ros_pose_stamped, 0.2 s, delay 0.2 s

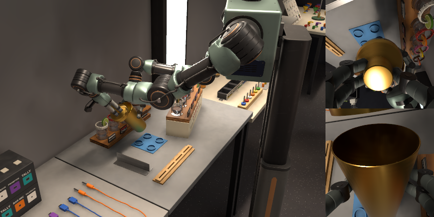R 525 -91 168, -1 56 -83, 94 -28 -20, 63, tips 0 -41 145, 12 40 146, -12 39 146. L 566 12 253, -28 -57 -77, 78 -60 16, 30, tips 0 23 145, 12 -24 147, -12 -23 147. Base. Camera 102 1249 970, 18 -86 -48, -98 -20 0
right_pose: {position: {x: 0.5253, y: -0.0914, z: 0.1685}, orientation: {x: -0.782, y: -0.549, z: -0.167, w: 0.243}}
right_gripper: {position: 0.0634}
right_thumb: {thumb_x: 0.0000, thumb_y: -0.0409, thumb_z: 0.1451}
right_index: {index_x: 0.0115, index_y: 0.0400, index_z: 0.1465}
right_middle: {middle_x: -0.0115, middle_y: 0.0394, middle_z: 0.1462}
left_pose: {position: {x: 0.5655, y: 0.0119, z: 0.2533}, orientation: {x: 0.856, y: 0.390, z: -0.263, w: 0.214}}
left_gripper: {position: 0.0297}
left_thumb: {thumb_x: 0.0000, thumb_y: 0.0235, thumb_z: 0.1447}
left_index: {index_x: 0.0115, index_y: -0.0236, index_z: 0.1466}
left_middle: {middle_x: -0.0115, middle_y: -0.0230, middle_z: 0.1467}
base: {forward: 0.0000, left: 0.0000, turn_left: 0.000}

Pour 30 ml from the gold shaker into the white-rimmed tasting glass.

right_pose: {position: {x: 0.5378, y: -0.0858, z: 0.1656}, orientation: {x: -0.830, y: -0.466, z: -0.171, w: 0.256}}
right_gripper: {position: 0.0484}
right_thumb: {thumb_x: 0.0000, thumb_y: 0.0037, thumb_z: 0.1283}
right_index: {index_x: 0.0115, index_y: 0.0011, index_z: 0.1346}
right_middle: {middle_x: -0.0115, middle_y: 0.0026, middle_z: 0.1361}
left_pose: {position: {x: 0.5486, y: 0.0755, z: 0.1837}, orientation: {x: 0.813, y: 0.420, z: -0.269, w: 0.301}}
left_gripper: {position: 0.0147}
left_thumb: {thumb_x: 0.0000, thumb_y: -0.0159, thumb_z: 0.1227}
left_index: {index_x: 0.0115, index_y: 0.0092, index_z: 0.1316}
left_middle: {middle_x: -0.0115, middle_y: 0.0105, middle_z: 0.1316}
base: {forward: -0.0001, left: 0.0002, turn_left: 0.000}
